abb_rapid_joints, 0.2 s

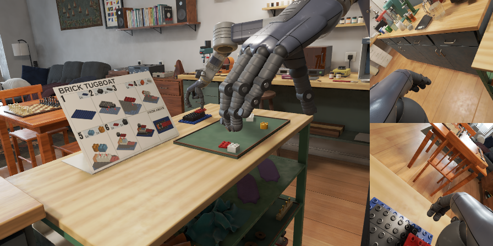R joints 46 83 113 52 -62 -46 -68, 329 -763 59, 0 0 -100, 63 -78 0, 61, tips 15 5 124, 23 81 126, 6 81 126, -10 40 66, -21 39 60. L joints 25 56 -13 98 21 -115 2, 535 283 296, 0 0 -100, -100 0 0, 96, tips 15 12 123, 21 -106 124, 4 -106 125, -13 -107 122, -28 -104 102. Torso joints 645. Base. Camera 731 606 396, -23 -93 -29, -96 26 -6
T_ROB_R: MoveAbsJ [45.9,82.7,113.0,52.1,-61.6,-46.4,-67.5], vmax, fine, tool0;
T_ROB_R: g_MoveTo 60.8;
T_ROB_R: Set_thumb [15.1,5.4,124.3];
T_ROB_R: Set_index [23.4,81.2,125.6];
T_ROB_R: Set_middle [6.2,81.3,125.6];
T_ROB_R: Set_ring [-10.2,40.2,66.2];
T_ROB_R: Set_little [-21.2,38.9,59.6];
T_ROB_L: MoveAbsJ [25.0,55.9,-13.1,98.5,21.3,-114.6,1.7], vmax, fine, tool0;
T_ROB_L: g_MoveTo 96.0;
T_ROB_L: Set_thumb [15.1,12.0,123.1];
T_ROB_L: Set_index [21.1,-105.7,124.2];
T_ROB_L: Set_middle [4.0,-106.2,125.3];
T_ROB_L: Set_ring [-12.5,-106.9,121.5];
T_ROB_L: Set_little [-28.1,-104.4,102.2];
Set_torso [645.4];
Set_base [0.0,0.0,0.0];

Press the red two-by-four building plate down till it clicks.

T_ROB_R: MoveAbsJ [46.4,81.3,113.1,50.7,-60.8,-45.4,-67.6], vmax, fine, tool0;
T_ROB_R: g_MoveTo 47.3;
T_ROB_R: Set_thumb [15.1,15.4,124.6];
T_ROB_R: Set_index [23.4,77.5,125.6];
T_ROB_R: Set_middle [6.2,78.2,125.6];
T_ROB_R: Set_ring [-10.2,40.1,66.1];
T_ROB_R: Set_little [-20.9,38.9,59.6];
